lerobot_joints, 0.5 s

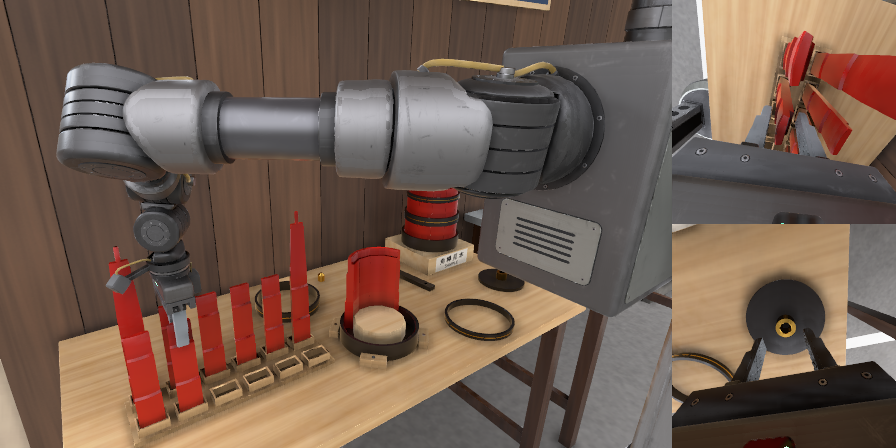R joints 81 49 -124 79 -50 2 -57, 498 -467 76, -1 0 -100, -1 -100 0, 54. L joints 96 57 -123 87 -62 5 30, 499 502 186, 0 0 -100, 100 -1 0, 35. Torso joints 823. Base. Camera -191 620 631, 78 -52 -35, -56 -83 0
{"right_j1.pos": 81.4, "right_j2.pos": 49.2, "right_j3.pos": -123.9, "right_j4.pos": 79.2, "right_j5.pos": -49.5, "right_j6.pos": 1.6, "right_j7.pos": -57.2, "right_grip.pos": 49, "left_j1.pos": 96.1, "left_j2.pos": 57.0, "left_j3.pos": -123.2, "left_j4.pos": 87.0, "left_j5.pos": -62.2, "left_j6.pos": 4.5, "left_j7.pos": 29.6, "left_grip.pos": 32, "t1.pos": 823.4, "forward.pos": 0.0, "left.pos": 0.0, "turn_left.pos": 0.0}

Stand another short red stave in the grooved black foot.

{"right_j1.pos": 81.4, "right_j2.pos": 49.2, "right_j3.pos": -123.9, "right_j4.pos": 79.2, "right_j5.pos": -49.5, "right_j6.pos": 1.6, "right_j7.pos": -57.2, "right_grip.pos": 49, "left_j1.pos": 96.1, "left_j2.pos": 57.1, "left_j3.pos": -123.2, "left_j4.pos": 86.7, "left_j5.pos": -62.3, "left_j6.pos": 4.9, "left_j7.pos": 29.3, "left_grip.pos": 23, "t1.pos": 823.4, "forward.pos": 0.0, "left.pos": 0.0, "turn_left.pos": 0.0}
